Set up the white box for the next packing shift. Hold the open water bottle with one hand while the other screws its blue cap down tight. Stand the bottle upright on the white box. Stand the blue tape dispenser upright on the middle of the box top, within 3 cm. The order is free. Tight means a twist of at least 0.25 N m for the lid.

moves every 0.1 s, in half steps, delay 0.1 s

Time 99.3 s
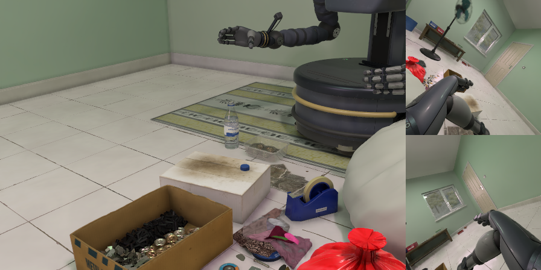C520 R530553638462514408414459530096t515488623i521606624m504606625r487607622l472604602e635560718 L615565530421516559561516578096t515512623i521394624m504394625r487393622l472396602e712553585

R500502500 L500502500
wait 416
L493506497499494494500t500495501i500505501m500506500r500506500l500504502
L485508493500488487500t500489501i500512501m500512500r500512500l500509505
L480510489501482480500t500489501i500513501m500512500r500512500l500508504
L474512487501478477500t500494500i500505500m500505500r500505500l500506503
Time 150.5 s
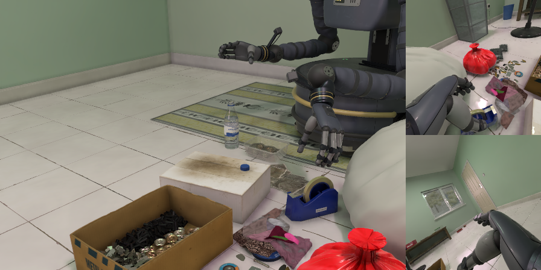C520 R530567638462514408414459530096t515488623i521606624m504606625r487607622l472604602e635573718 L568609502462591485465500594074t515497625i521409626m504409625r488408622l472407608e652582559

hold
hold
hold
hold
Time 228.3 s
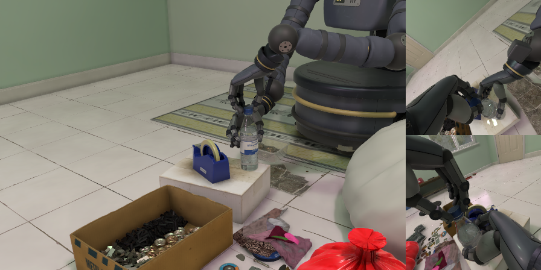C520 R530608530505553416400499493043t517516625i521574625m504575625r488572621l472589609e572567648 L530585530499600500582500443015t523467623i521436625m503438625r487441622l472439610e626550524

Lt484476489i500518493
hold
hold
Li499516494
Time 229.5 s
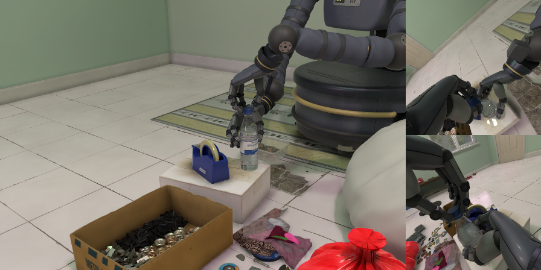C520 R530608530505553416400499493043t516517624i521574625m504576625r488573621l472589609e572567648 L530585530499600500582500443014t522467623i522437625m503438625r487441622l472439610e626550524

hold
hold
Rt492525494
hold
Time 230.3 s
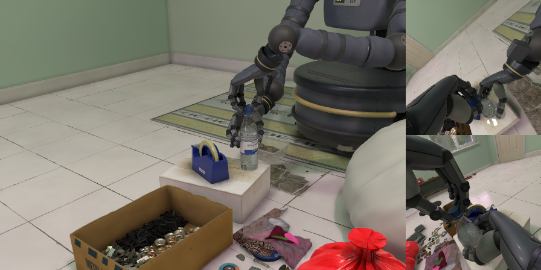C520 R530608530505553416400499493043t516516625i521574625m504576625r488573621l472589609e572567648 L531585530499600500582500443014t522467623i522437625m503438625r487441622l472439610e626550524

hold
hold
hold
Lt484475488i499516494
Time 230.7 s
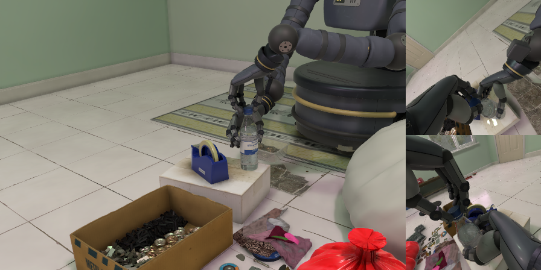C520 R530608530506553416400499493043t516516625i521574625m504576625r488573621l472589609e572567648 L531585530499600500582500442014t522467623i522437625m503438625r487441622l472439610e626550524

hold
hold
hold
hold
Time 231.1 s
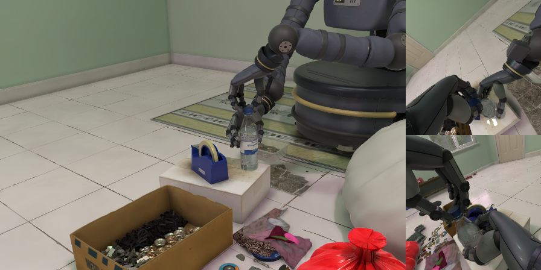C520 R530608530506553416400499493043t516516625i521574625m504576625r488573621l472589609e572567648 L531585530499600500582500442014t522466623i522437625m503437625r487441622l472439610e626550524

hold
hold
hold
hold
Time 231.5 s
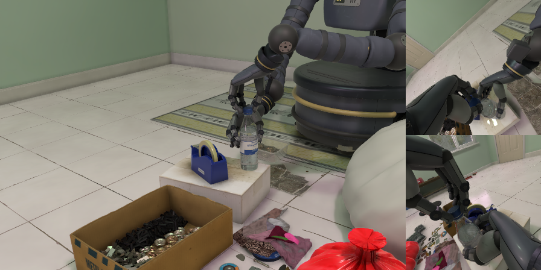C520 R530608530506553416400499493043t516516625i521574625m504576625r488573621l472589609e572567648 L531585530499600500582500443014t522466623i522437625m503437625r487441622l472439610e626550524

hold
Rt491525493m501492498
hold
hold
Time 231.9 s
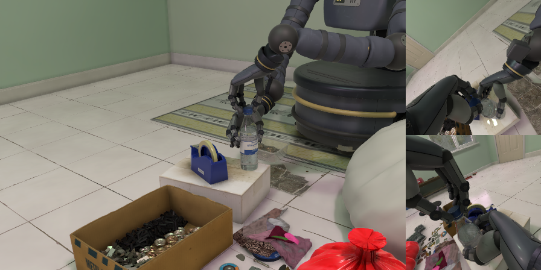C520 R530608530506553416400499493043t516517624i521574625m504576625r488573621l472589609e572567648 L531585530499600500582500443014t522466623i522437625m503437625r487441622l472439610e626550524

hold
hold
hold
hold
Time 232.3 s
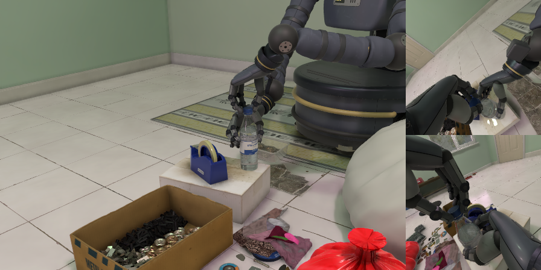C520 R530608530506553415400499493043t515517624i521574625m505576625r488573621l472589609e572567648 L531585530499600500582500443014t522466623i522437625m503437625r487441622l472439610e626550524

hold
hold
hold
hold
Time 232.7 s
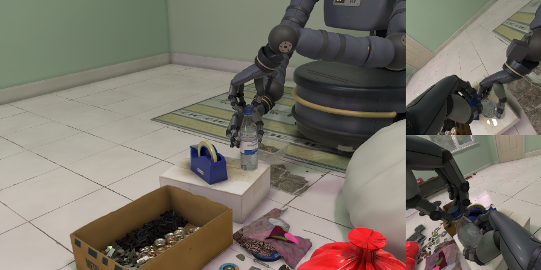C520 R530608530506553415400499493043t515517624i521574625m505576625r488573621l472589609e572567648 L531585530499600500582500443014t522466623i522437625m503437625r487441622l472439610e626550524

hold
hold
hold
hold
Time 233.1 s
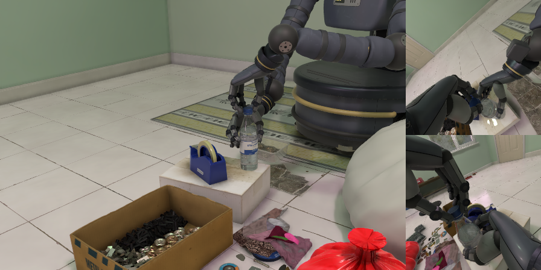C520 R530608530506553415400499493043t515517624i521574625m505576625r488573621l472589609e572567648 L531585530499600500582500443014t522466623i522437625m503437625r487441622l472439610e626550524

hold
hold
hold
hold
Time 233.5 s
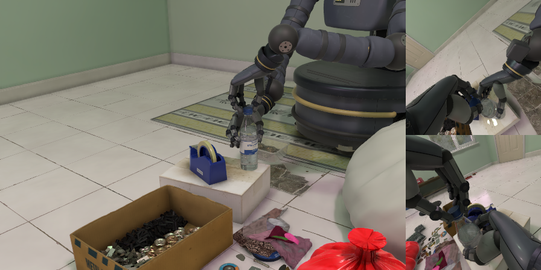C520 R530608530506553416400499493043t515517624i521574625m505576625r488573621l472589609e572567648 L531585530499600500582500443014t522466623i522437625m503437625r487441622l472439610e626550524

hold
hold
hold
hold
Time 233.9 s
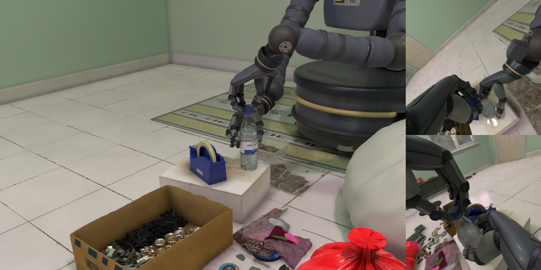C520 R530608530506553416400499493043t515517624i521574625m505576625r488573621l472589609e572567648 L531585530499600500582500443014t522466623i522437625m503437625r487441622l472439610e626550524

hold
hold
hold
hold
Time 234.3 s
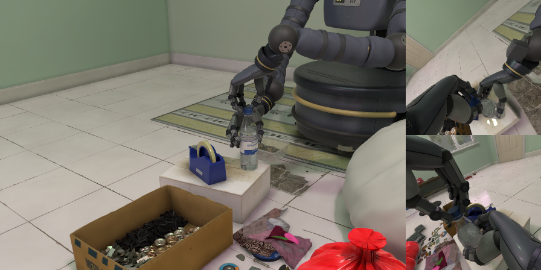C520 R530608530506553416400499493043t515517624i521574625m505576625r488573621l472589609e572567648 L531585530499600500582501443014t522466623i522437625m503437625r487441622l472439610e626550524

hold
hold
hold
hold
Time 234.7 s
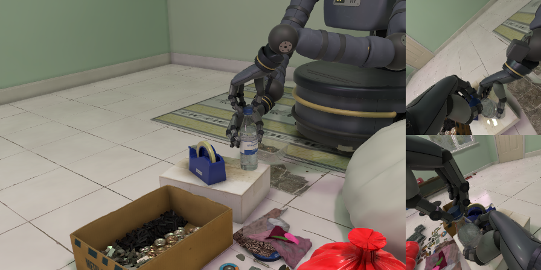C520 R530608530506553416400499493043t515517624i521574625m505576625r488573621l472589609e572567648 L531585530499600500582501443014t522466623i522437625m503437625r487441622l472439610e626550524

hold
Lt490478490i499514495
Lt494490497i500506498m501505498
Lt500501500i500499500m500499500
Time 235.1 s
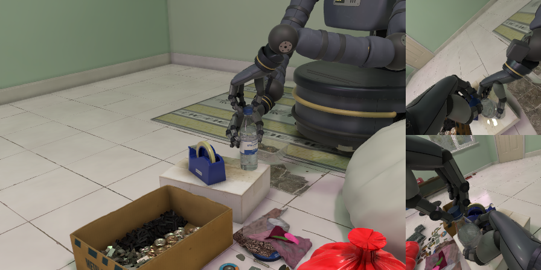C520 R530608530506553416400499493043t515517624i521574625m505576625r488573621l472589609e572567648 L531585530499600500582500443014t523466623i522437625m503438625r487441622l472439610e626550524

Lt499502500i500499500m500498500r500498500l500498500
Lt497503500i500498500m500496500r500496500l500496500
Rt495524494m500492498 Lt496504500i500497500m500495500r500495500l500495500
Lt494511501i500491500m500490500r500490500l500487500
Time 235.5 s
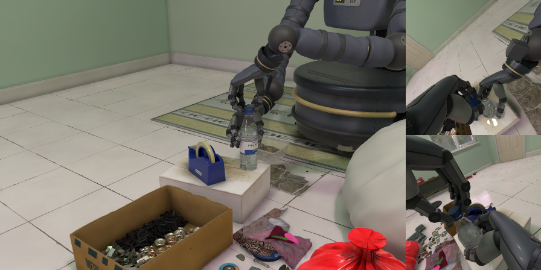C520 R530608530506553415400499492043t513517624i521574625m505576625r488574622l472589609e571567648 L531585530499600500581500442019t525469623i522435625m503435625r487439622l472436610e626550524

Lt491513501i499493500m501492500r500489500l500490500
Lt492510501i499495500r500490500l500491499
L500504500t495503500
Rt497524495 Lt498500500i500498500m501499500r500497500l500497500
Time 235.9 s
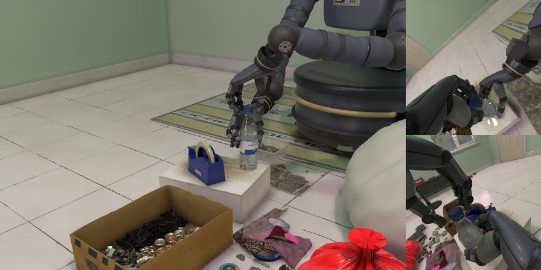C520 R530608530507553415400499492043t513517624i521574625m504576625r488574622l472589609e571567648 L530585530499600500581500442040t516481624i521427625m504426625r487427622l472425609e625550524

L500496500t500508500i500490500m500491500r500491500l500492500
R500508500t498522495i500489497m500492498 L500484500t500501500i500498500m500498500r500498500l500498500
Rt499510498i500495499m500496499r500498500 L495468496501494498500t500508500i500492500m500492500r500492500l500492500
Rt499500500i500501500m500501500r500501500 L485458493504486498500t500514500i500487500m500487500r500486500l501490499
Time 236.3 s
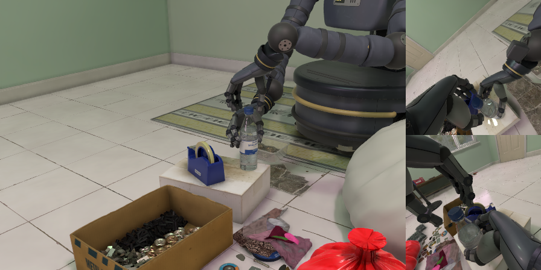C520 R530608530507553415400499492043t513517624i521574625m504576625r488574622l472589609e571567648 L530582530499600500581500442048t515485624i521422625m504422625r487421622l472420609e625548524

Rt499498500i500502500m500502500r500502500l500502499 L473466489508474499500t500518500i500482500m500482500r500482500l500486498
Rt499500500i500501500m500501500 L464484484513464500500m500487500
R501504506t499499500i500501500m500502500r500502500l500503499 L460498480514458499500l500495498
R499500514t499496500i500505500m500504500r500505500l499506498e482502522 L458502482514456499500l500497499
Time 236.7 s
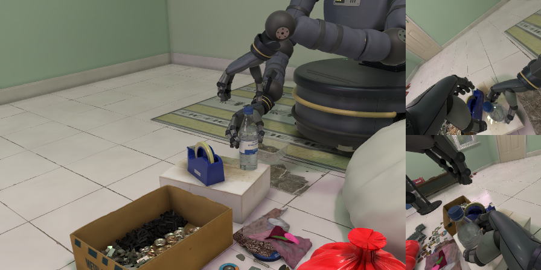C520 R530608530506553416400499492049t513514624i522576625m504579625r488577622l473588610e571567649 L524576527500600507592503461083t515502624i521404625m504404625r487404622l472405607e621546525

R497494536t500487500i499516500m500514500r500514500l500510496e468502546 L458502482513456500500
R495486557t501485500i499519500r500514500l499511495e462506569 L458504482513458500500
R494472570503500500500t502491500i499513500m500509500l500507497e459504582 L458502482513458500500
R495460573507500501500t502498500i500502500m500502500l499503499e455494584 L460504480514456499500
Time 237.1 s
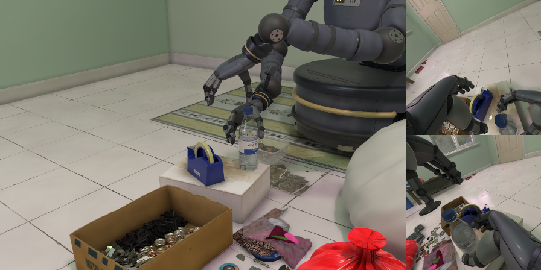C520 R530606540506554416400499492076t514501624i521594626m504591625r488590622l472598606e564569662 L515576523497598517600505493084t515503624i521404625m504404625r487403622l472403606e616546528

R496442569510500500500i500497500l500499501e452484575 L460502480514456499500
R496430562516500500500r500501500l500496502e454476560 L458502482513456500500
R497428552516500500500l500495502e456470544 L460504483513458500500
R496434543516500500500 L463504483513460500500
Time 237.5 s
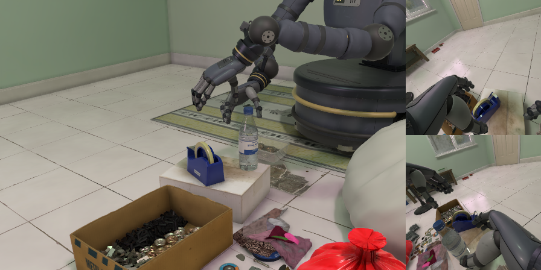C520 R529593554505561421400499493076t515501624i521592626m504592625r488592622l472597606e555564675 L506576520490596526597503526084t515503624i521404625m504404625r487403622l472403606e610543531

R496452533513500500500 L469504485510466500500
R498468522 L478502490507476501500
R498484509503498500500 L488500496503486500500
hold
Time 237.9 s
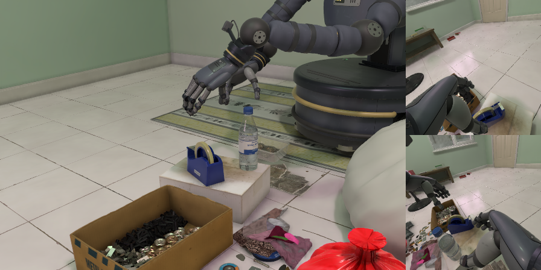C520 R528584561505567426400500493076t515501624i521592625m504592625r488592622l472594607e551561679 L500576517484594530588500547084t515503624i521404625m504404625r487403622l472403606e606541534

R500500500
L500504500
hold
hold
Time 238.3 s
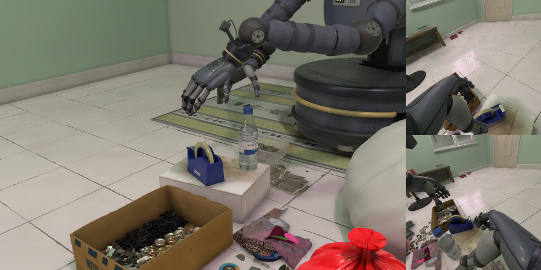C520 R528583561506567426400500492076t515501624i521592625m504592625r488592622l472594607e551561679 L500576517484594530588500547084t515503624i521404625m504404625r487403622l472403606e606541534

R498502499
R500500497
R500500497
hold
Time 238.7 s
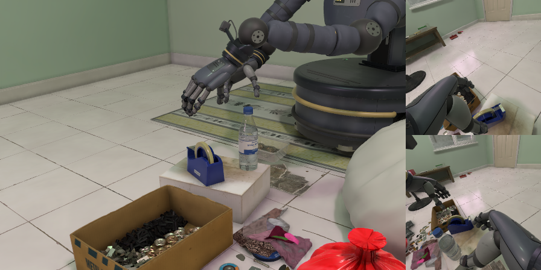C520 R528583561506567426400500492076t515501624i521592625m504592625r488592622l472594607e551561679 L500576517484594530588500547084t515503624i521404625m504404625r487403622l472403606e606541534

hold
hold
hold
hold
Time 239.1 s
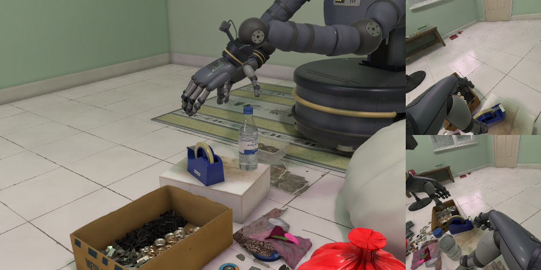C520 R528583561506567426400500492076t515501624i521592625m504592625r488592622l472594607e551561679 L500576517484594530588500547084t515503624i521404625m504404625r487403622l472403606e606541534

R500504500 L500504500
R500516500e497512500 L500516500e500512497
R500534500e497530500 L500534500e500530497
R500550500e498542499 L500550500e498542499
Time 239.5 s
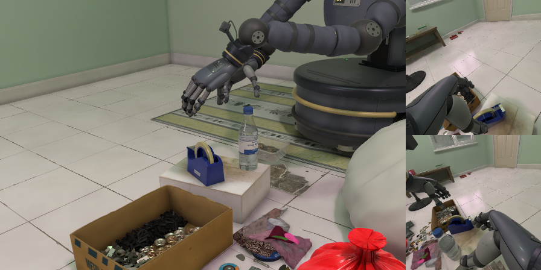C520 R528586561506567426400500492076t515501624i521592625m504592625r488592622l472594607e551564679 L500579517484594530588500547084t515503624i521404625m504404625r487403622l472403606e606545534

R500554500e501544498 L500554500e500544500
R500552500e503544500 L500552500e500542500
R499546502e500540500 L500546500e500540500
R500540500e497538500 L500540500e498538499
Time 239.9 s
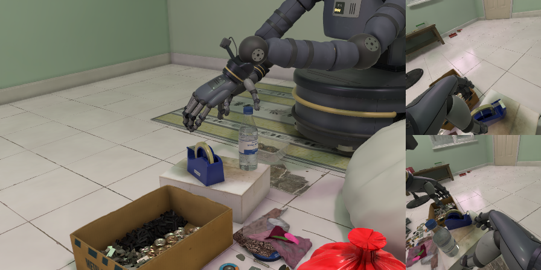C520 R528596561506567426400500492076t515501624i521592625m504592625r488592622l472594607e551574679 L500589517484594530588500547084t515503624i521404625m504404625r487403622l472403606e606554534

R500532500e494534498 L500532500e500536497
R500520500e493524499 L500518500e498524496
Re496508499
R500500500
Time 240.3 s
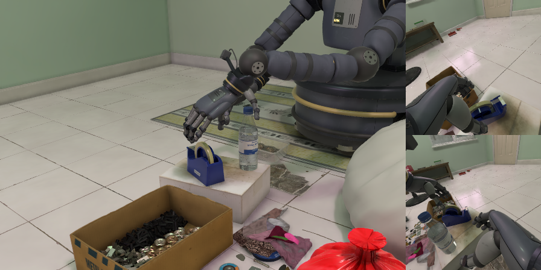C520 R528602561506567426400500492076t515501624i521592625m504592625r488592622l472594607e551579679 L500595517484594530588500547084t515503624i521404625m504404625r487403622l472403606e606560534

hold
hold
hold
hold
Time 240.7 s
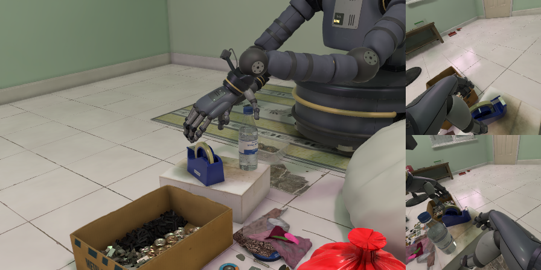C520 R528602561506567426400500492076t515501624i521592625m504592625r488592622l472594607e551579679 L500595517484594530588500547084t515503624i521404625m504404625r487403622l472403606e606560534

hold
hold
hold
hold
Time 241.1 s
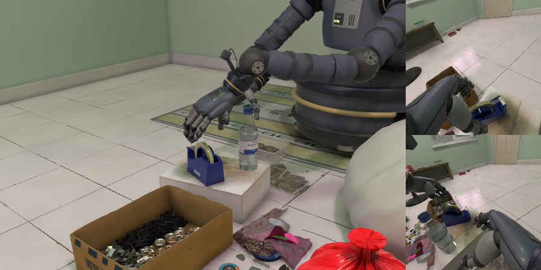C520 R528602561506567426400500492076t515501624i521592625m504592625r488592622l472594607e551579679 L500595517484594530588500547084t515503624i521404625m504404625r487403622l472403606e606560534

hold
hold
hold
hold
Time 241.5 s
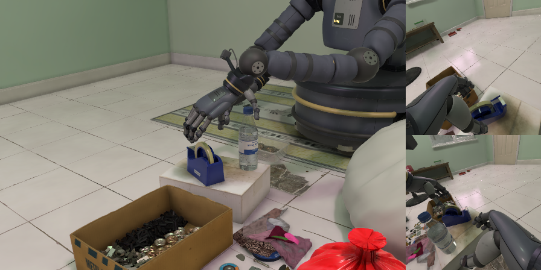C520 R528602561506567426400500492076t515501624i521592625m504592625r488592622l472594607e551579679 L500595517484594530588500547084t515503624i521404625m504404625r487403622l472403606e606560534

hold
hold
hold
hold
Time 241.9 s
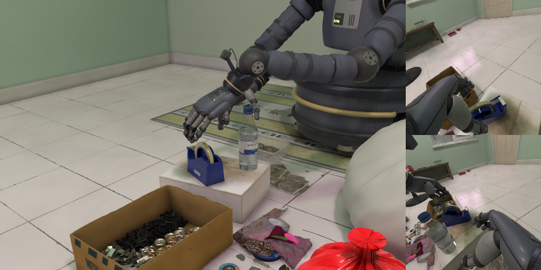C520 R528602561506567426400500492076t515501624i521592625m504592625r488592622l472594607e551579679 L500595517484594530588500547084t515503624i521404625m504404625r487403622l472403606e606560534

hold
hold
hold
hold
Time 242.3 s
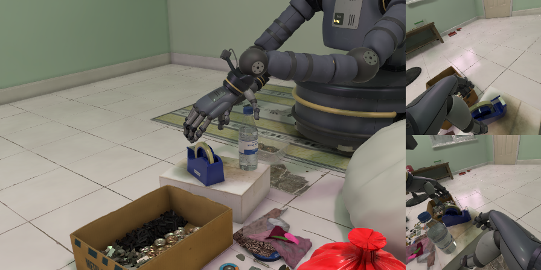C520 R528602561506567426400500492076t515501624i521592625m504592625r488592622l472594607e551579679 L500595517484594530588500547084t515503624i521404625m504404625r487403622l472403606e606560534

hold
hold
hold
hold
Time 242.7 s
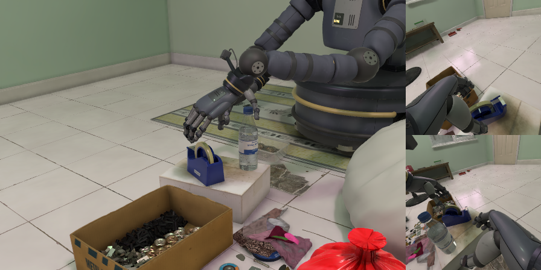C520 R528602561506567426400500492076t515501624i521592625m504592625r488592622l472594607e551579679 L500595517484594530588500547084t515503624i521404625m504404625r487403622l472403606e606560534

hold
hold
hold
hold
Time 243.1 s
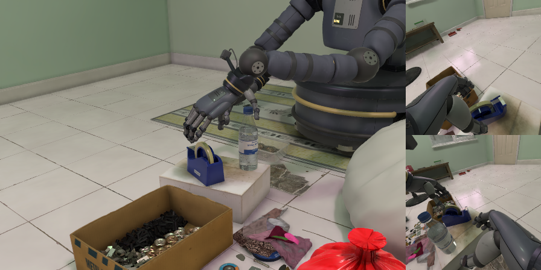C520 R528602561506567426400500492076t515501624i521592625m504592625r488592622l472594607e551579679 L500595517484594530588500547084t515503624i521404625m504404625r487403622l472403606e606560534

hold
hold
hold
hold
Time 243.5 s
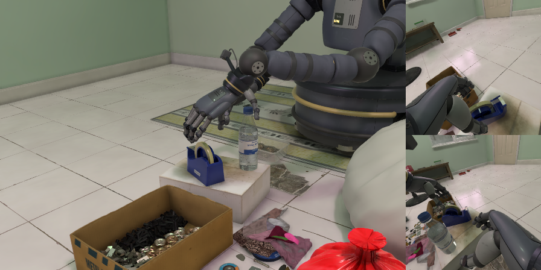C520 R528602561506567426400500492076t515501624i521592625m504592625r488592622l472594607e551579679 L500595517484594530588500547084t515503624i521404625m504404625r487403622l472403606e606560534

hold
hold
hold
hold
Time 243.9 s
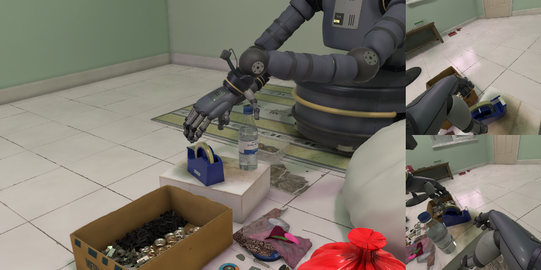C520 R528602561506567426400500492076t515501624i521592625m504592625r488592622l472594607e551579679 L500595517484594530588500547084t515503624i521404625m504404625r487403622l472403606e606560534

hold
hold
hold
hold
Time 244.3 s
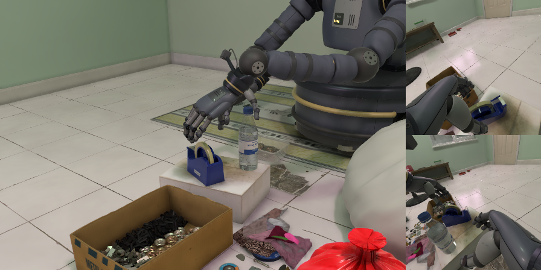C520 R528602561506567426400500492076t515501624i521592625m504592625r488592622l472594607e551579679 L500595517484594530588500547084t515503624i521404625m504404625r487403622l472403606e606560534

hold
hold
hold
hold
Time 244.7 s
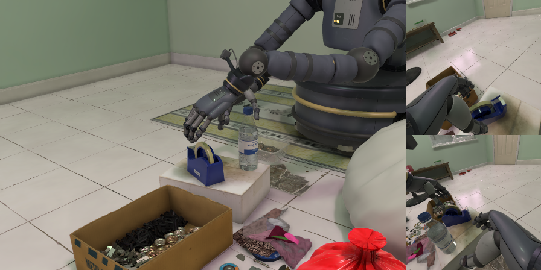C520 R528602561506567426400500492076t515501624i521592625m504592625r488592622l472594607e551579679 L500595517484594530588500547084t515503624i521404625m504404625r487403622l472403606e606560534

hold
hold
hold
hold
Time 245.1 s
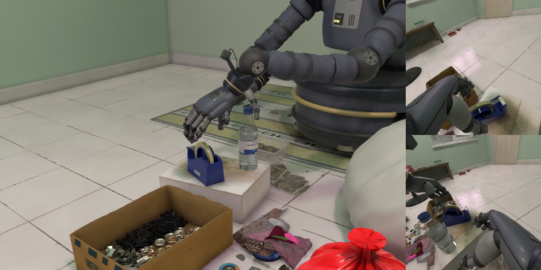C520 R528602561506567426400500492076t515501624i521592625m504592625r488592622l472594607e551579679 L500595517484594530588500547084t515503624i521404625m504404625r487403622l472403606e606560534

L498514499502500501500t500494500i500505500m500505500r500504500l500504502
L497532500506500502500
L497558503507502503500i500505500m500505500r500504500
L497574503507502503500t500491501i500505501r500507500l500505502
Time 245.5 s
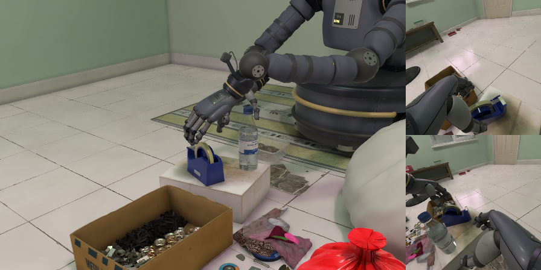C520 R528602561506567426400500492076t515501624i521592625m504592625r488592622l472594607e551579679 L499599517483593532588500547075t515498624i521408625m504408625r487406622l472406608e606561535

L499576502t500496500i500504500m500503500r500502500l500502501
L500566500502500501500t500496500i500505500m500505500r500504500l500504501
L500550500m500505500r500503500
L500536500t500486499i499506500m500504500
